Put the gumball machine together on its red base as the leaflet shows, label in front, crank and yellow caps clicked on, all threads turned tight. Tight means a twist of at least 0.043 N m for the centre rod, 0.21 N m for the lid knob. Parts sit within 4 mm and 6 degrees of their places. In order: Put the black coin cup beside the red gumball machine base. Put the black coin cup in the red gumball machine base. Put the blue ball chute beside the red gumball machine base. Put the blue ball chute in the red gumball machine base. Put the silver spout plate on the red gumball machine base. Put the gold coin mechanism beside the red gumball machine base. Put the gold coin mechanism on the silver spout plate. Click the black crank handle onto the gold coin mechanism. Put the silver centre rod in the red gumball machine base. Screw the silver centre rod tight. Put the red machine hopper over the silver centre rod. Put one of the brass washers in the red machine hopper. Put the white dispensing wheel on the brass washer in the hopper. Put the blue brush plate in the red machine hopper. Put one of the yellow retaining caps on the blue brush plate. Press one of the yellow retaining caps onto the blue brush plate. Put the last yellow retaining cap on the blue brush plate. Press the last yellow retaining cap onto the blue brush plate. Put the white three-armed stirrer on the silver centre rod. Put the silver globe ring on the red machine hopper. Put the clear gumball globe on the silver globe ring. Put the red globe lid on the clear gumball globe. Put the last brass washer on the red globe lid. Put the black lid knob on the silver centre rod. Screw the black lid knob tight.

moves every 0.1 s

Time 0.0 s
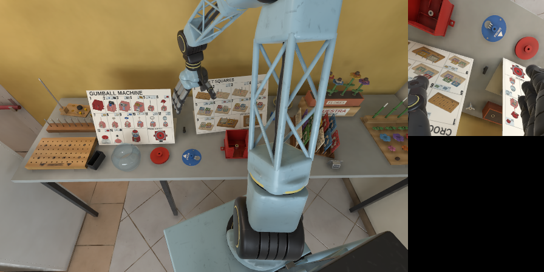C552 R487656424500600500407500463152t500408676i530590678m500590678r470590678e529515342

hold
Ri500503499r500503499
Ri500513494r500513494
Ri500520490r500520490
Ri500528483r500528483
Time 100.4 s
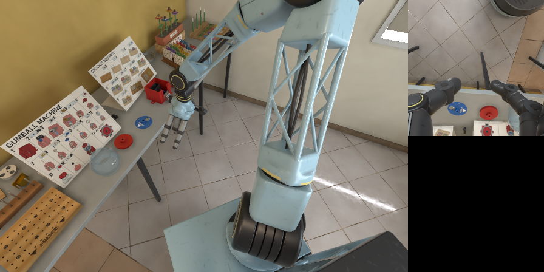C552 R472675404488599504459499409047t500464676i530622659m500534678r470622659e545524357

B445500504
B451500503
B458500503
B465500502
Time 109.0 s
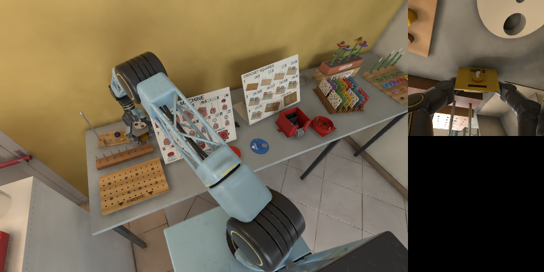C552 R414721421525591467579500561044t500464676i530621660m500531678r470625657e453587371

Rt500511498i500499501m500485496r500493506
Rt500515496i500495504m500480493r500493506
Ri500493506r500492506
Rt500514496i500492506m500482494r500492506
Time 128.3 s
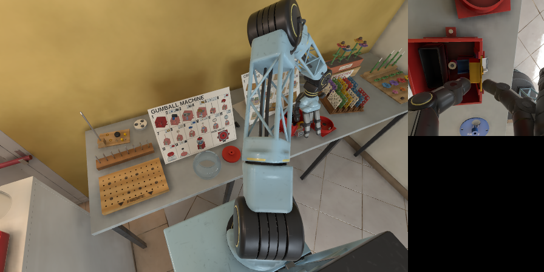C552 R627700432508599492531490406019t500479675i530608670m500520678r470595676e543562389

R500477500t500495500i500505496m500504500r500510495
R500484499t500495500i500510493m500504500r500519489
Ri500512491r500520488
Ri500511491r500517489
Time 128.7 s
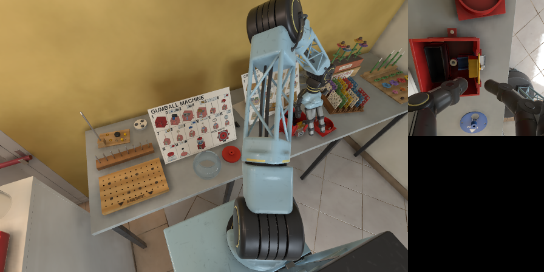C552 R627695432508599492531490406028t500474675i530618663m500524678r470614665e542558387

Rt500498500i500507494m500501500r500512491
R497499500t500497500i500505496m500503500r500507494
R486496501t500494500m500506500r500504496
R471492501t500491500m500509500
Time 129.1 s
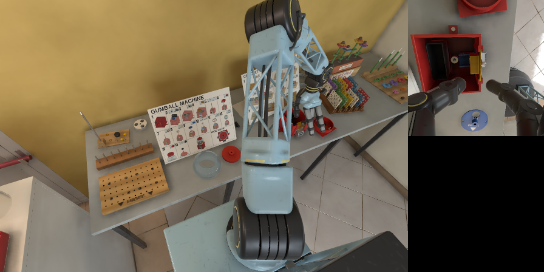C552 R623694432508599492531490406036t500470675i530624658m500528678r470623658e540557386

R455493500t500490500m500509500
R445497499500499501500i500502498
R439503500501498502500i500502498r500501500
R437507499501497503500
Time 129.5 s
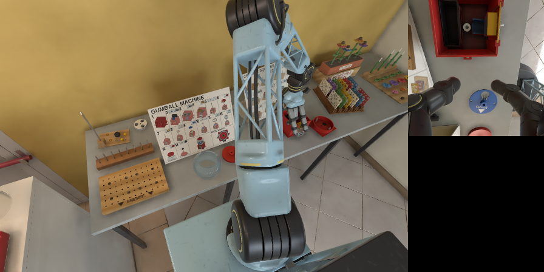C552 R601693432507600494533492406051t500462675i530623659m500536678r470625656e528551383

R437510499502497503500
R437512501502497503500
R438514505503497503500i500503497
R439515507502497503500
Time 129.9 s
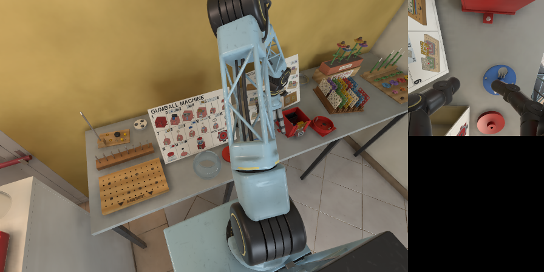C552 R575699434503600497537496407052t500461675i530623659m500536678r470625657e516547378

R443517512502497503500
R450518516502497503500
R459517519
R467516520
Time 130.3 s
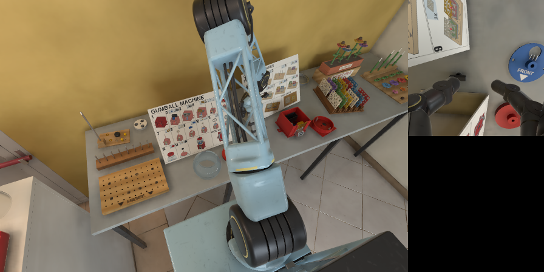C552 R556706440501600499540499409052t500461675i530622659m500536678r470625657e508550379

R473515521501500501500
R478514518
R487508512
hold
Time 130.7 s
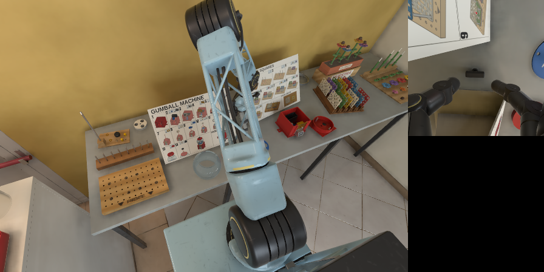C552 R548710447500600500540500409052t500461675i530622659m500536678r470625657e503556382

hold
hold
hold
hold
R499510500
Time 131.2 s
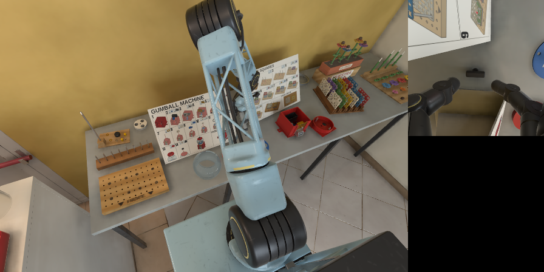C552 R548710447500600500540500409052t500461675i530622659m500536678r470625657e503556382

R498521499500499500500
R498526499
R499522500
R499517500
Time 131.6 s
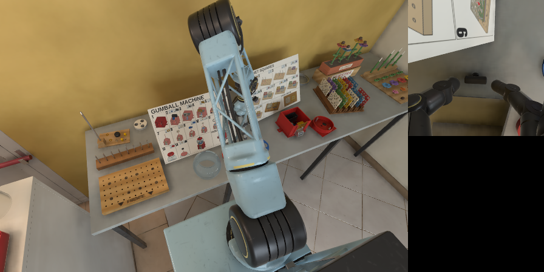C552 R547719447500600500541500409052t500461675i530622659m500536678r470625657e504561386

R500513500
R500507500
hold
hold
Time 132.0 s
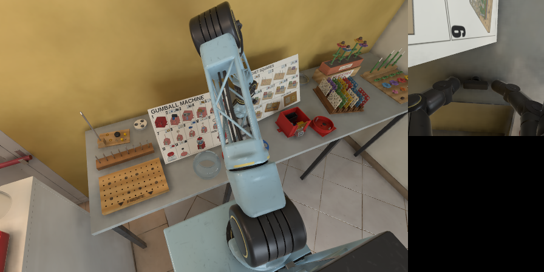C552 R547723447500600500541500409052t500461675i530622659m500536678r470625657e505563387

hold
Rt500501500i500502498m500499500
Rt500504500m500496500
hold
Rt500504500m500496500
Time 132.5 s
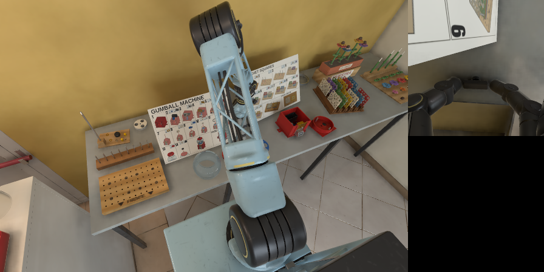C552 R547723447500600500541500409046t500464675i530621660m500533678r470625657e505563387

Rt500504500m500496500
Rt500504500m500496500
Rt500504500m500496500
Rt500499500m500501500
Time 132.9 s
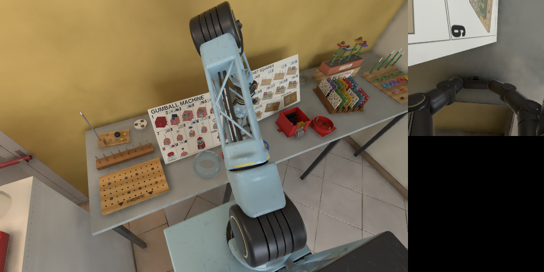C552 R547723447500600500541500409040t500467676i530621660m500530678r470625657e505563387

Rt500502500i500502498m500496499r500499501
Rt500505499i500499501m500491498r500496504
Rt500507498i500495504m500488497r500491507
Rt500507498i500492506r500491507
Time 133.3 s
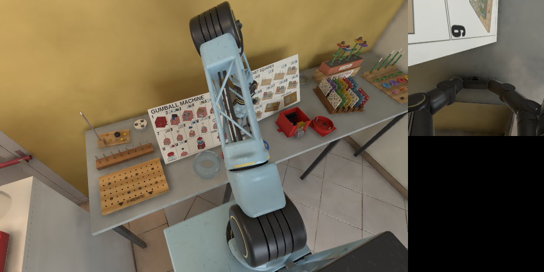C552 R547723447500600500541500409038t500468675i530618663m500528678r470618662e505563387

Rt500508498i500492506m500489497r500492506
Ri500492506r500492506
Ri500492505r500492505
Rt500504501i500493504m500498501r500497502
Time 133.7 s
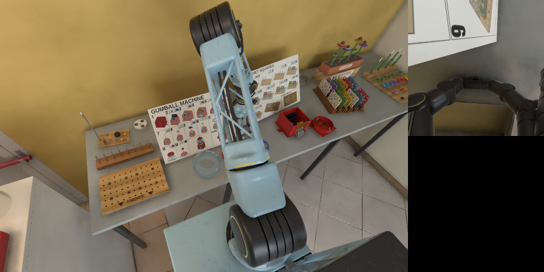C552 R547723447500600500541500409037t500468675i530607671m500528678r470609669e505563387

Rt500503502r500495503
Rt500503501r500495503
Rt500505500
Rt500508499m500496500r500494503
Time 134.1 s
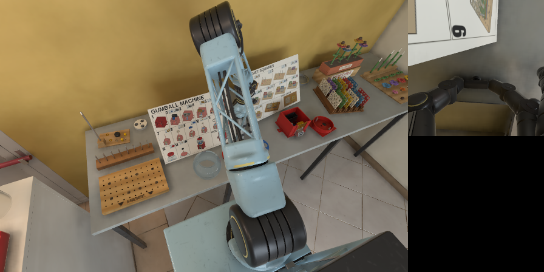C552 R547722447500600500541500409038t500469677i530605672m500530679r470604672e505563387

Rt500509497m500495499r500494503
Rr500494503
hold
hold
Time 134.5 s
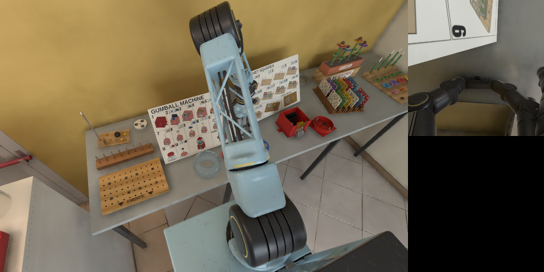C552 R547722447500600500541500409038t500472676i530605672m500532680r470598675e505563387

hold
R500492500t500499500r500498501
R501483500
R503473498499496503500t500499500
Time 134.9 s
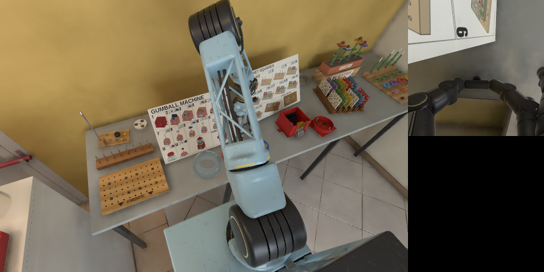C552 R547718447500600500542500409039t500469676i530605672m500531679r470597676e504561386

R505470495497492506500t500501500
R512470490496488510500t500504500
R518472483497485513500t500507499
R526476476499484515500e545481494
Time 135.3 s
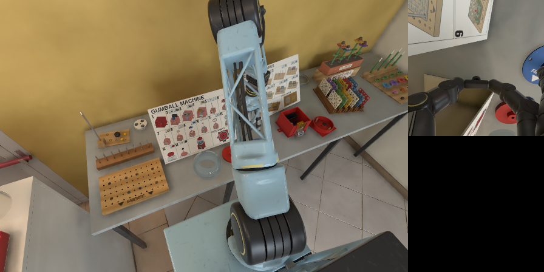C552 R553706441486599495557504418038t500470677i530605672m500531679r470596676e516552382

R531481472501483517500e540489497
R531486471503483518500e536496500
R532489472506485518500e535500501
R533491473508486517500e540501500
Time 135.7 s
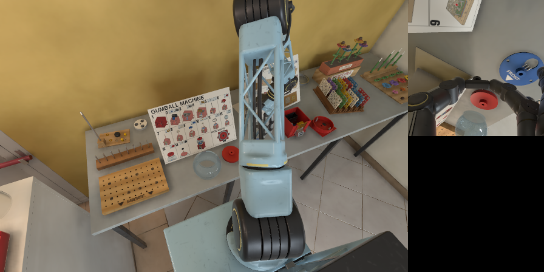C552 R565700429465593496571524434038t500470677i530605672m500531679r470596676e531549381

R533492474510487516500e550499497
R534493475513488516500e558497492
R534493476515489515500
R534494476516490514500
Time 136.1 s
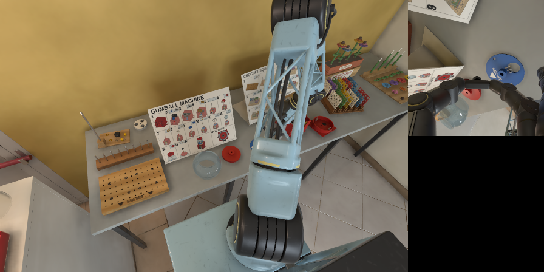C552 R578697420446584504574550454038t500470677i530605672m500531679r470596676e552548378

R534494478518491513500
R535496478520493511500
R535496479521494510500
R535497480523494509500
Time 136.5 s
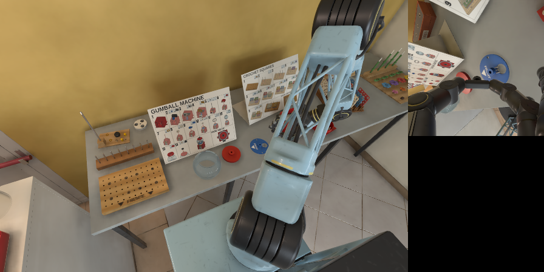C552 R591695411433572520568570479038t500470677i530605672m500531679r470596676e576549371

R537498482526495507500
R539500482527497506500
R539501482529499503500e555519475
R540504484530501501500
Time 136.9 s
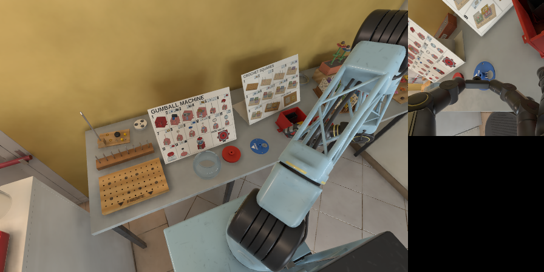C552 R607695404428555542565575512038t500470677i530605672m500531679r470596676e599555361

R541506486532502499500
R543510488534504496500
R544515491536506493500
R543520496537509490500
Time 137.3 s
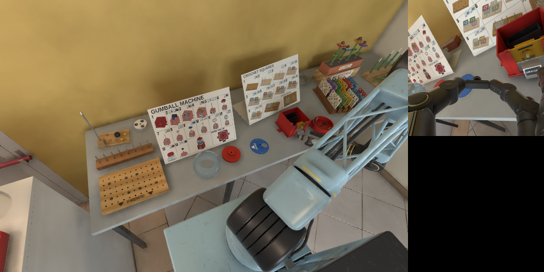C552 R625699400434533567571556542038t500470677i530605672m500531679r470596676e622568348

R541523502536511487500
R535526510535514484500e541553472
R527526518532515482500
R514522525527515483500
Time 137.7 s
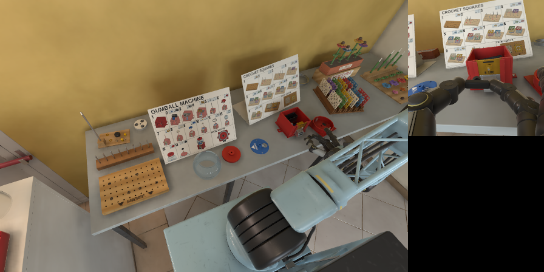C552 R639709406452509587587515546038t500470677i530605672m500532679r470596676e639589336

R503515530520514486500
R493508531512509492500
R489504528505504497500
R492501517501502499500
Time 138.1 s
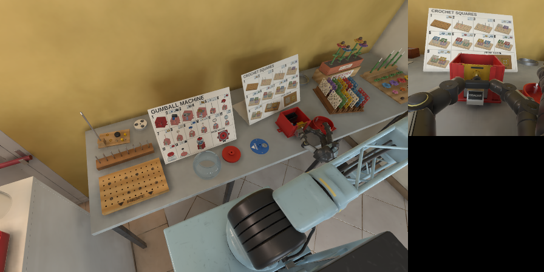C552 R637711417462499592592499538038t500470677i530605672m500532679r470596676e642599336

hold
hold
hold
Rt500507499m500488498
R499500500t500511498m500487498
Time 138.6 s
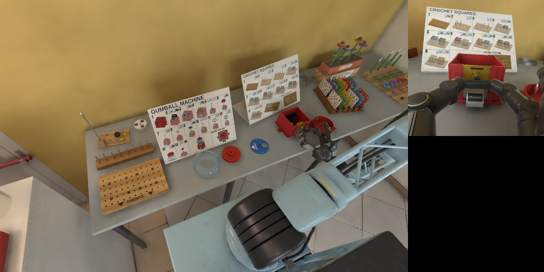C552 R637711418463500593593499537038t500471677i530605672m500531679r470596676e641599336

Rt500515497
Rt500518496
Rt500520494
Rt500519494
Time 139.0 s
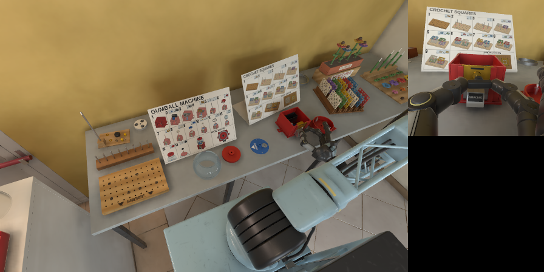C552 R636711418463500593593499537036t500476676i530605672m500536681r470596676e641599337

Rt500517493
hold
hold
hold
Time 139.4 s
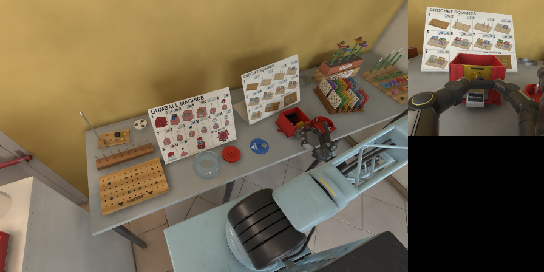C552 R636711418463500593593499537036t500480675i530605672m500539682r470596676e641599337

R498500500499502501500
R495500501498504501500
R494499502498506501500
R494499503499506501500
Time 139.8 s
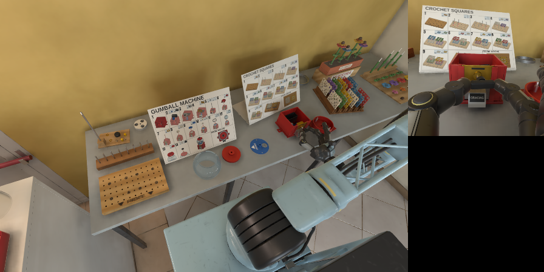C552 R635712418467501595595501533036t500480675i530605672m500540682r470596676e641597337

R495500503499505501500
R495500503499504501500
R496499504
R497499504
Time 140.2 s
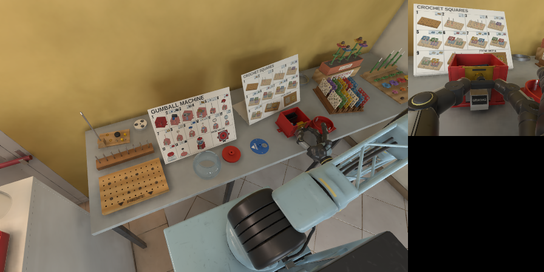C552 R633712420473502596596503527036t500480675i530605672m500540682r470596676e641596337

R498500503500501500500
hold
hold
hold
R500500502
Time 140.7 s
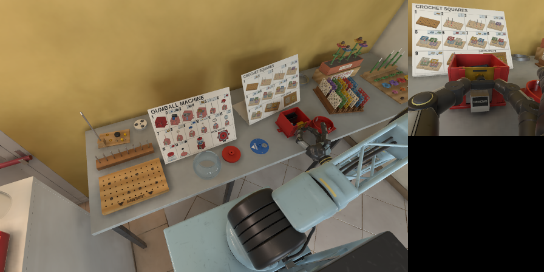C552 R633712420474502597597503526036t500481675i530605672m500540682r470596676e641596337

R499500504
R498500504
R498499503
R499499502
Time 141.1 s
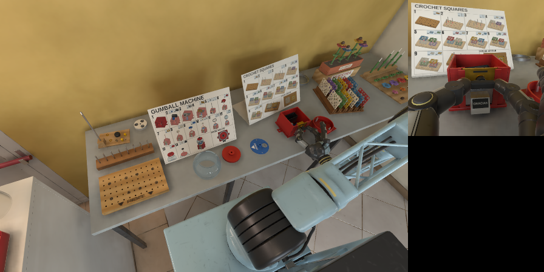C552 R632712422474502597597503526036t500480675i530605672m500540682r470596676e640596338

R499499503
R499500502
hold
R500499500
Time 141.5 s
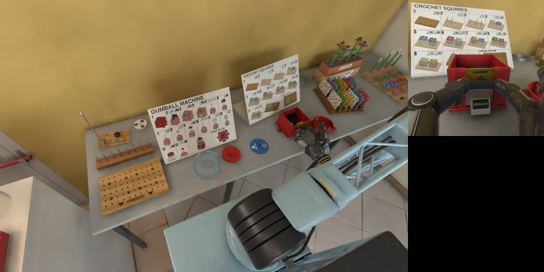C552 R632712422474502597597503526036t500480675i530605672m500540682r470596676e640596338

R501499499
R501499498
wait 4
R501499498t500497501m500489499
R501499496t500501500m500499500
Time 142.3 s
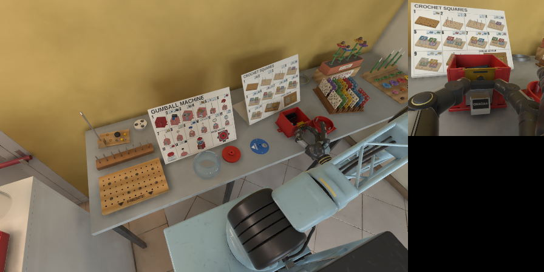C552 R632712422474502597597503526037t500479675i530605672m500539682r470596676e640596337

R502499492t500500499m500501500
R503500489t500502499m500502500
R505500487t500501499m500501499
R505500487t500499500m500502500
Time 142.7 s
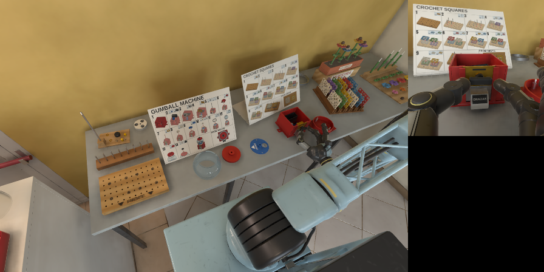C552 R634711418474502597597503526039t500479675i530605672m500541682r470596676e641596335

R504500487t500491500i500509494m500501498r500513493
R503500487t500486501i500514490m500501498r500518489e501499497
R504500487t500484501i500515489m500501498r500519489
R504500489i500511491m500500498r500516489
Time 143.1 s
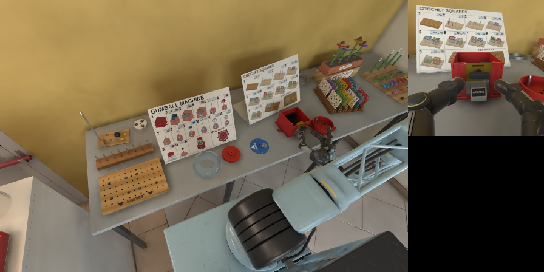C552 R635711413474502597597503526051t500468676i530617663m500542680r470612667e642595334

R503500493i500507494m500498498r500511491
R501500497m500497499r500507494
Ri500503498m500497500
Rm500497500
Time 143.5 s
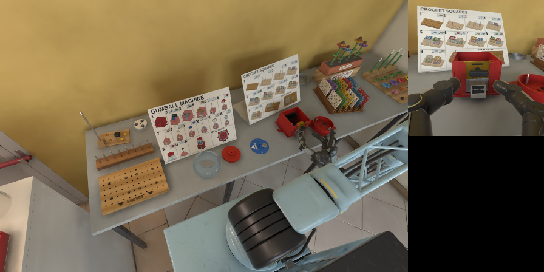C552 R636711411474502597597503526055t500461676i530624657m500539678r470621660e643595332

R500499500500499499500t500497500m500501500r500504496
R500495500498496497500t500493500m500505500r500503497
R500490501497492495500t500490500m500509500r500503497
R500486503496487492500t500488500m500510500r500504496
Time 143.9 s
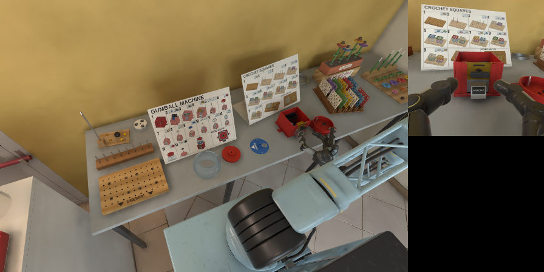C552 R636709411469505595595500531063t500456676i530625657m500542678r470622659e641592334

R500485504496484490500m500508500
R500484505496482488500
R499483505496481487500
R497483507496480487500
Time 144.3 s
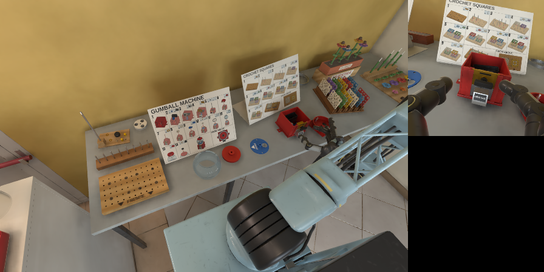C552 R636703412449517584584488553079t500448676i530625657m500550678r470622659e635583339

R496484508496479486500
R496484509497479485500
R495484510497479485500
R493485512498478485500e475485524
